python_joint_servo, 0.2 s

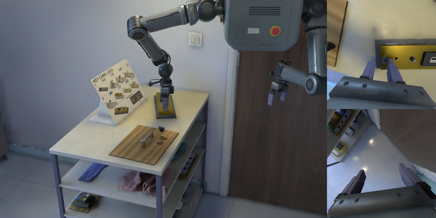R joints -34 6 -20 123 34 -82 127, 235 -176 107, 9 7 -99, 63 -78 1, 94. L joints -18 79 -35 109 -42 -26 6, 203 452 77, -1 2 -100, 100 -6 -1, 34. Torso joints 608. Base. Camera -1853 307 1040, 90 7 -43, 7 -100 -1
right.servo_j([-0.594, 0.101, -0.347, 2.153, 0.588, -1.425, 2.209])
right.gripper.move(0.094)
left.servo_j([-0.309, 1.374, -0.611, 1.903, -0.730, -0.461, 0.110])
left.gripper.move(0.034)
torso.move(0.608)
base.move(0.000, 0.000, 0.000)

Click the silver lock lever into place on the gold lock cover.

right.servo_j([-0.595, 0.102, -0.347, 2.153, 0.589, -1.425, 2.209])
left.servo_j([-0.394, 1.477, -0.626, 1.977, -0.680, -0.455, 0.286])
left.gripper.move(0.045)
